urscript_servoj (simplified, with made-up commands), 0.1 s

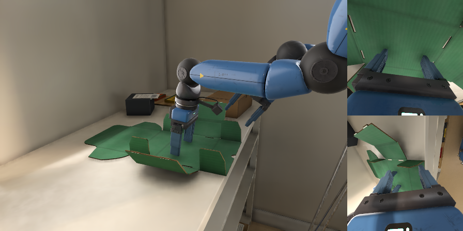R joints -49 -13 114 -26 -77 -41, 386 -7 97, 58 1 -82, -82 -1 -58, 70. L joints -14 12 79 -2 -84 15, 529 115 21, 13 1 -99, -1 100 0, 90. Torso joints 815. Base. Camera 250 724 342, 42 -85 -32, -90 -44 -3
right: servoj([-0.8607, -0.2306, 1.9827, -0.4624, -1.3392, -0.7126])
right: rq_move(66)
left: servoj([-0.2395, 0.2150, 1.3754, -0.0376, -1.4628, 0.2555])
left: rq_move(12)
set_torso([0.815])
set_base([0.000, 0.000, 0.0000])

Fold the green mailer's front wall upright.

right: servoj([-0.8306, -0.2153, 1.8736, -0.4561, -1.2440, -0.6929])
left: servoj([-0.2342, 0.2294, 1.2926, -0.0346, -1.3946, 0.2519])
set_base([0.000, 0.000, 0.0006])
